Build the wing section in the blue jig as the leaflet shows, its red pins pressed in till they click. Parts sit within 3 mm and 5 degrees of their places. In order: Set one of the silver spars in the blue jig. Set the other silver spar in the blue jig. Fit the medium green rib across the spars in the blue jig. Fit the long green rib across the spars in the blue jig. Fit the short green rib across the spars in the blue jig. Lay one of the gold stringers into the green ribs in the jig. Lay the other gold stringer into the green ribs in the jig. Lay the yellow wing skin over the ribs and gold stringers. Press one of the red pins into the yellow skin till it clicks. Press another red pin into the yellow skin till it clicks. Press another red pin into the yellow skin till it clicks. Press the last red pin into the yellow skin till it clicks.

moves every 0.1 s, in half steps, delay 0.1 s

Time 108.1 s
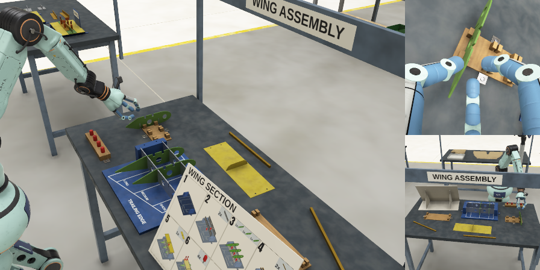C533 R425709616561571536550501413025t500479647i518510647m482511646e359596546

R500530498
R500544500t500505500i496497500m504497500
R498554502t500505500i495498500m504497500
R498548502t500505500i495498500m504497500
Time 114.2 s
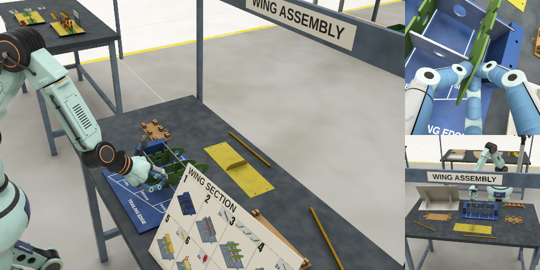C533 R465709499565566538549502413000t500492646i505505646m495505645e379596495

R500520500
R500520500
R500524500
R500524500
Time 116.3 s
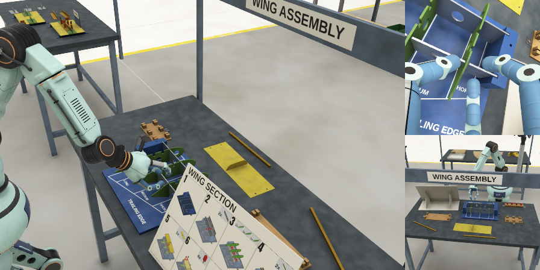C533 R465696500564567538549502413032t500474646i521512646m481512646e368588498

R502380500
R502378500
R502378500
R500386500
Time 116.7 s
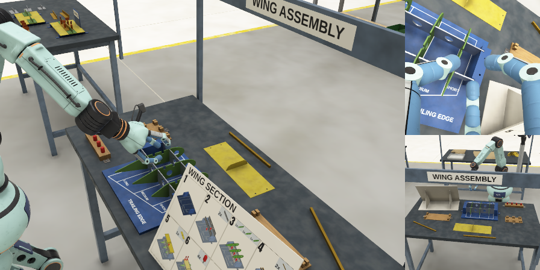C533 R465670500564567537549502413033t500475646i521513646m479513646e354581502

R500412500
R502438500
R502470500
hold
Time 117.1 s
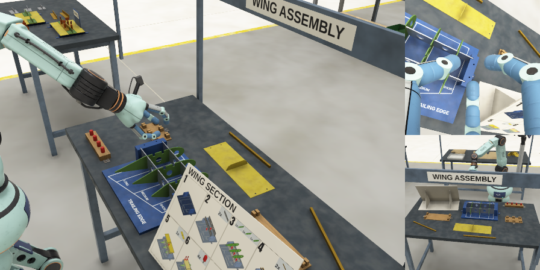C533 R465652500564567537549502413033t500475646i521513646m479513646e348580503

hold
R500500500
B501499500
B505496500
B511491500
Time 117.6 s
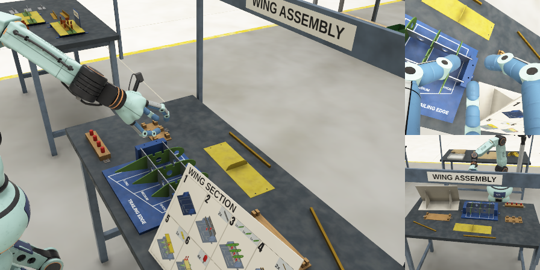C533 R465652500564567537549502413033t500475646i521513646m479513646e349580503

B519485500
R506504500500500500500 B527478499
B534473499
B539470500
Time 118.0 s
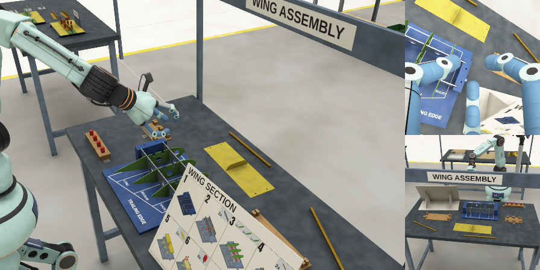C533 R477652498564567537549502413033t500475646i521513646m479513646e363580501

B542467500
B543466499
B543466499
B541467499
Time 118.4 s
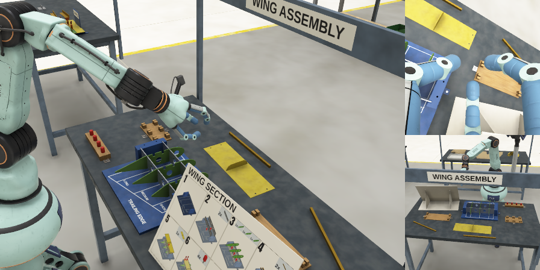C533 R501652494564567537548502413033t500475646i521513646m479513646e386580498

B538470500
B534473500
R498498500 B528478500
B520484499
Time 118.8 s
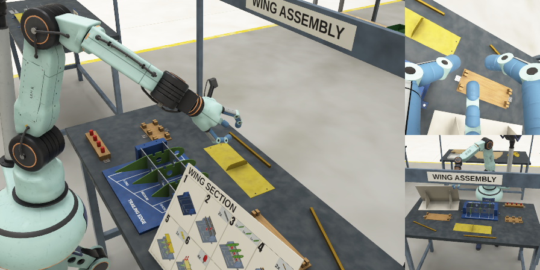C533 R521652491564567537548502413033t500475646i521513646m479513646e405580495

B512491499
hold
hold
hold
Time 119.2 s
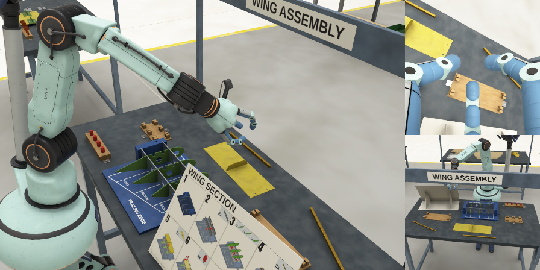C533 R527652490564567537548502412033t500475646i521513646m479513646e409580494

hold
hold
R504512520498498500500
R507524544496494500500
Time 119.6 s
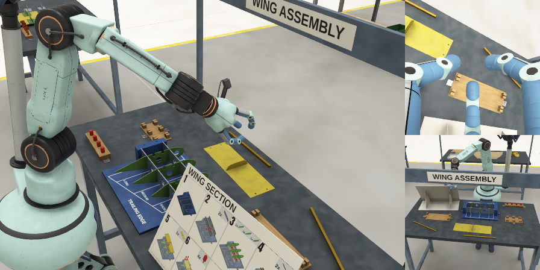C533 R526652490564567537548502412033t500475646i521513646m479513646e409580494

R511540572490484502500
R515552594482472502500
R517560604476460502500
R518560606472452504500
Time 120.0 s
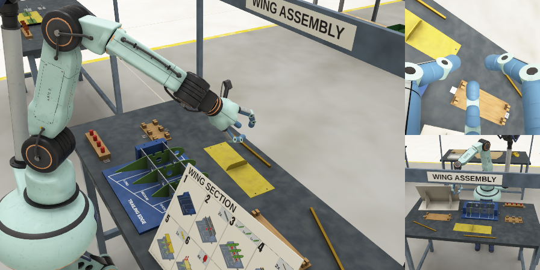C533 R529660504559571539558496419033t500475646i521513646m479513646e413581496

R520560608468450504500
R520562610468448504500
R520562608470450504500
R518562608468450504500
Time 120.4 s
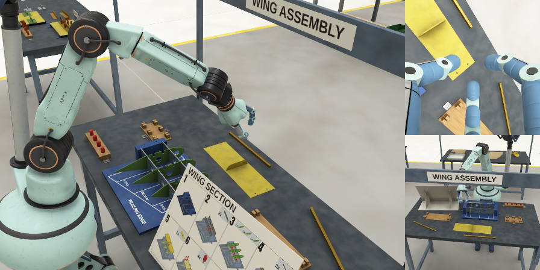C533 R532674528542582540584483448033t500475646i521513646m479513646e427587500

R518562608468448504500
R518564608470448502500
R520568608470450502500
R518566606470452504500
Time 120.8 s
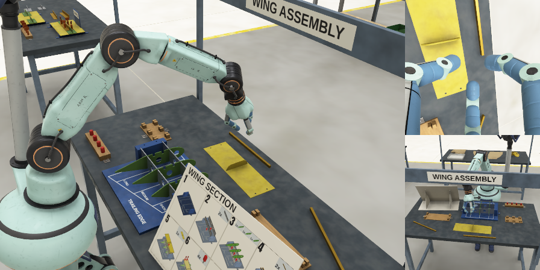C533 R536690554523593530597478495033t500475646i521513646m479513646e446604515

R515564600470452504500
R515560592472456502500
R515556582476462502500
R513550570482468502500
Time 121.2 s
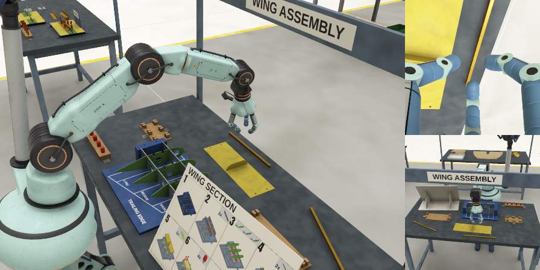C533 R539705575511598513593485533033t500475646i521513646m479513646e457626531

R511546560488476500500
R509542550492484500500
R507536536494490500500
R504532522
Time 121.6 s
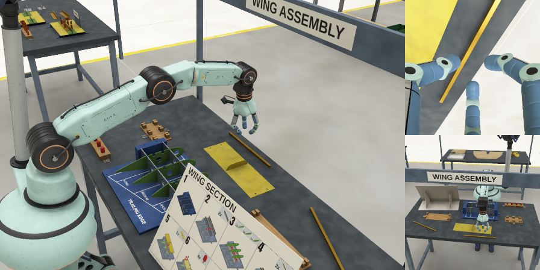C533 R541713586509599506587490548033t500475646i521513646m479513646e461643538

R502518512
hold
hold
hold
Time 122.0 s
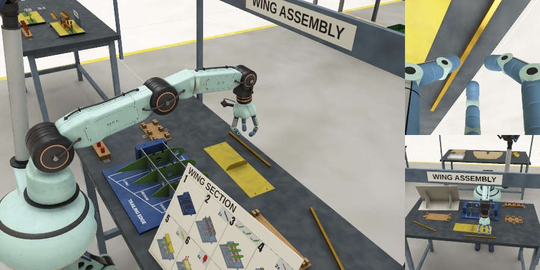C533 R541718589508600505586490550033t500475646i521513646m479513646e462652540

hold
hold
R500500502
hold
hold
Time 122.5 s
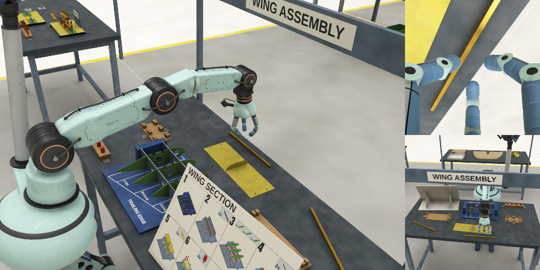C533 R541718589509599505586490550033t500475646i521513646m479513646e462652540

hold
R500512500t500505500i496498500m504497500
R500528498
R500544498500500498500t500505500i496498500
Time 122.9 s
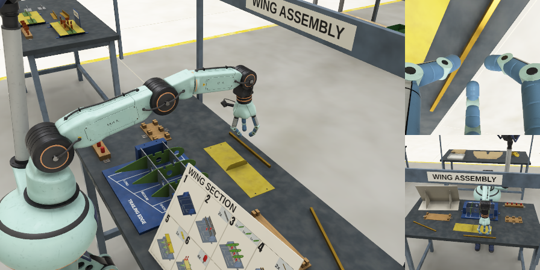C533 R541720589509599505586490550029t500478646i520512646m480512646e462653540

R502548500t500505500i496497500m504498500
R500542500t500505500i496497500m504498500
R500532500t500505500i496497500m504498500
R500518498t500505500i496498500m504498500
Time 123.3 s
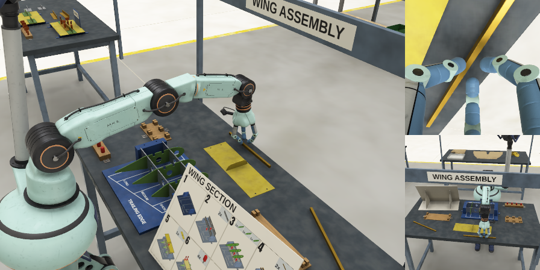C533 R541729589509599505586489550018t500484646i515509646m485509647e462654541

Rt500505500i496498500m504498500
Rt500499500i496497500m504497500
Ri495496500m505497500
Ri495496499m505496499
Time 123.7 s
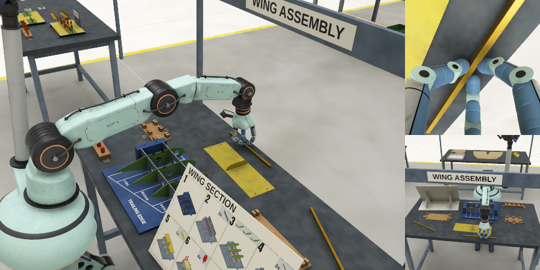C533 R541730589510599505586489550012t500486647i512508647m488508647e462654541

Ri499499499m505496499
Rm505496499
Rm505496499
Rt500504498i494496497m506496496
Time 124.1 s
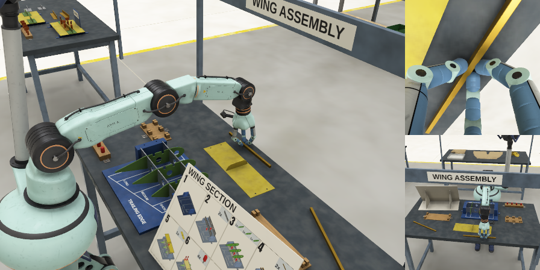C533 R541730589510599505586489550009t500485646i510507647m491506647e462654541

Rt500512494i483490490m516490488
Rt500520488i475485481m524484479
Rt500523486i474484478m525484478
R500496502t500522487i475485479
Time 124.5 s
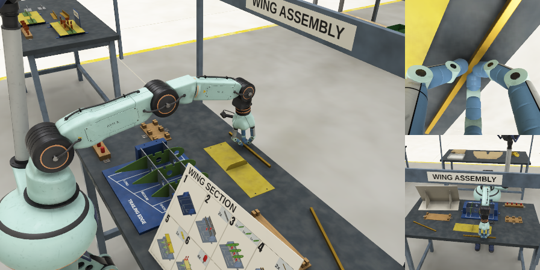C533 R541730589509599505586489550002t500486645i506504645m495504645e462654541

R498476500i476485480
R494456496
R482448486
R466448476500500502500
